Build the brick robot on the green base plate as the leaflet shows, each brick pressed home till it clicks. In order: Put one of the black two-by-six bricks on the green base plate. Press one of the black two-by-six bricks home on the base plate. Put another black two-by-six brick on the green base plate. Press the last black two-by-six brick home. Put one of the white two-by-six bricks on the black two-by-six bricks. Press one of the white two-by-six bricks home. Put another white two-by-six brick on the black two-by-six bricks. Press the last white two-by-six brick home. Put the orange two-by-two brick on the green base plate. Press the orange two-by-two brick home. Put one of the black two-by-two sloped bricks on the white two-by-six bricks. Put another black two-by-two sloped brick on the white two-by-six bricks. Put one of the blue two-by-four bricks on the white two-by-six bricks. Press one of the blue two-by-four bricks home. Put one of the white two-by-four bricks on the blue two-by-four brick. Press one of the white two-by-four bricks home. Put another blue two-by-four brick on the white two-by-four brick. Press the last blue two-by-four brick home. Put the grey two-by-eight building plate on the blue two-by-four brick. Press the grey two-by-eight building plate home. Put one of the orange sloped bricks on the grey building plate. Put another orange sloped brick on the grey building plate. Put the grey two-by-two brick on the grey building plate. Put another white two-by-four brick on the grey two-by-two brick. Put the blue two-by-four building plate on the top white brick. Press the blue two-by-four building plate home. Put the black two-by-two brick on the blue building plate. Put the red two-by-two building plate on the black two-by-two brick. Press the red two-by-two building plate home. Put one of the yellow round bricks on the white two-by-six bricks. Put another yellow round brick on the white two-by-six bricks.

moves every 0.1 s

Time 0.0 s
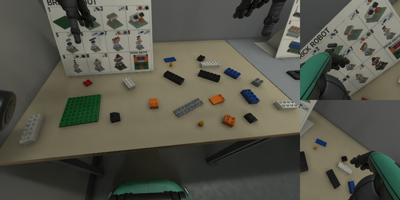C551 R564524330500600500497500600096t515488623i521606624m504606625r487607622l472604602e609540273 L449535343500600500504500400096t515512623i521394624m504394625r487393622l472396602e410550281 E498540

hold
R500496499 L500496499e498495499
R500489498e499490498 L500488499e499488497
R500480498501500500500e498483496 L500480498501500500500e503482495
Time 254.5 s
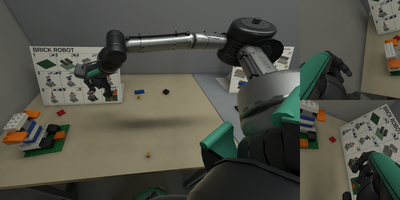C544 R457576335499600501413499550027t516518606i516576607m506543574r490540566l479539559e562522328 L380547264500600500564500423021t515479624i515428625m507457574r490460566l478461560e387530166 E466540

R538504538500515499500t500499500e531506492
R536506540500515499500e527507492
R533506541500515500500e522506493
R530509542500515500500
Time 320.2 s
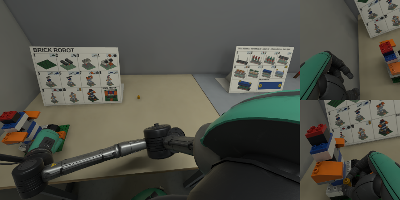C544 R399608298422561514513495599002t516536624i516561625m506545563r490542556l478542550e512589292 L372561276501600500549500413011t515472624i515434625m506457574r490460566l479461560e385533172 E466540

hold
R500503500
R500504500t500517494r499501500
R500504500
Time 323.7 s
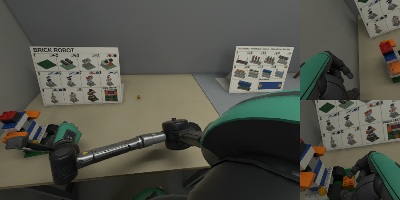C544 R417603303422562509508495600016t515525625i515568626m506544574r490540566l478539559e528591300 L372561276501600500549500413011t515472624i515434625m506457574r490460566l479461560e385533172 E466540

R532496541499492499500e549486528
R532496543500492499500e550482525
R533497542500491498500e550479522
R533497541499491498500e549475518
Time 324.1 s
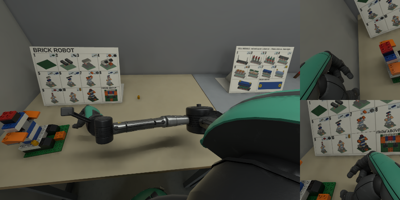C544 R432602321423564499495496600016t515525625i515568626m506544574r490540566l478539559e550584311 L372561276501600500549499413011t515472624i515434625m506457574r490460566l479461560e385533172 E466540

R533498541499492499500e547472514
R533498541500492499500e545470511
R534499541500492498500e541469508
R535499540499492498500e538467505
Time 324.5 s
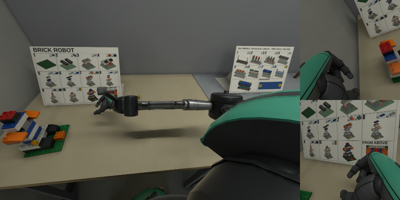C544 R447601339426566489483497598016t515525625i515568626m506544574r490540566l478539559e569571316 L372561276501600500549499413011t515472624i515434625m506457574r490460566l479461560e385533172 E466540

R535499540499491498500
R535499539500491498500
R536499538500492499500
R536500537500492499500
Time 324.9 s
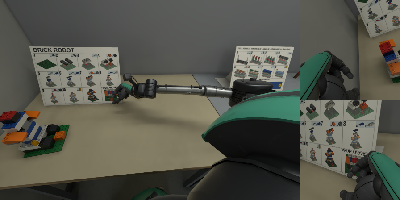C544 R462601355429567479470498595016t515525625i515568626m506544574r490540566l478539559e582557317 L372561276501600500549500413011t515472624i515434625m506457574r490460566l479461560e385533172 E466540

R533500533500493498500
R530501529500494498500
R528502526500494499500
R529502527500494499500e505498497
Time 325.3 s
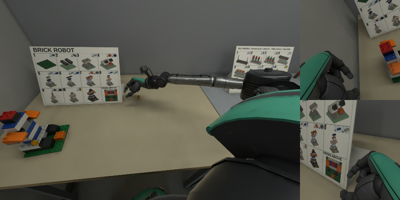C544 R476602368433569473462499592016t515525625i515568626m506544574r490540566l478539559e587548316 L372561276501600500549500413011t515472624i515434625m506457574r490460566l479461560e385533172 E466540

R530503527500493498500e504507495
R531506525500493499500
R532509524500492499500
R528514521500493499500
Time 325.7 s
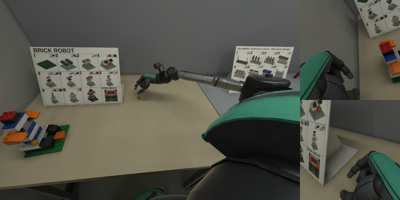C544 R490605379438570466452500588016t515525625i515568626m506544574r490540566l478539559e588552315 L371561276501600500549500413011t515472624i515434625m506457574r490460566l479461560e385533172 E466540

R520519515500495499500
R512516508
R504507502500499500500
hold
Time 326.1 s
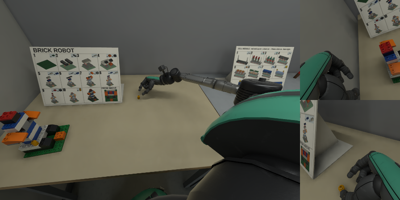C544 R494610382439570463449500586016t515525625i515568626m506544574r490540566l478539559e586556315 L371561276501600500549499413011t515472624i515434625m506457574r490460566l479461560e385533172 E466540

R500500499
hold
R498507498
R494516496501499499500
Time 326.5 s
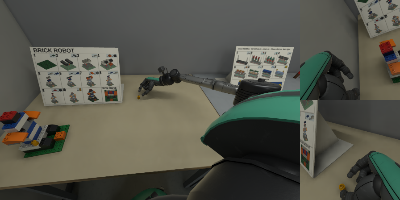C544 R494613381439570463448500586016t515525625i515568626m506544574r490540566l478539559e586556315 L371561276501600500549500413011t515472624i515434625m506457574r490460566l479461560e385533172 E466540

R491519494
R491516494
R493509495
R497503498
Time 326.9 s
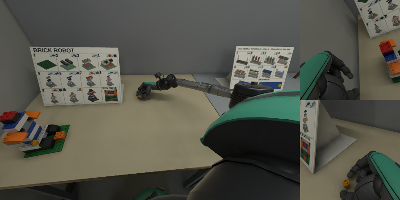C544 R490618379440571463448500585016t515525625i515568626m506544574r490540566l478539559e583560315 L371561276501600500549499413011t515472624i515434625m506457574r490460566l479461560e385533172 E466540

hold
hold
Rt500502500i500497500
Rt500506500i500492500
hold
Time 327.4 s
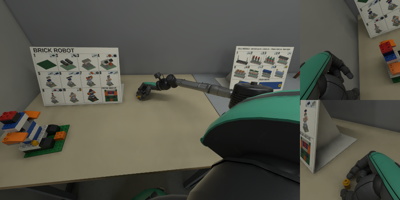C544 R490619379440571463448500585010t515528625i515564626m506544574r490540566l478539559e583560315 L371561276501600500549500413011t515472624i515434625m506457574r490460566l479461560e385533172 E466540

Rt500506499i501492499
Rt500505500i501492500
Rt500505500i501493500
Rt501504499i501495498
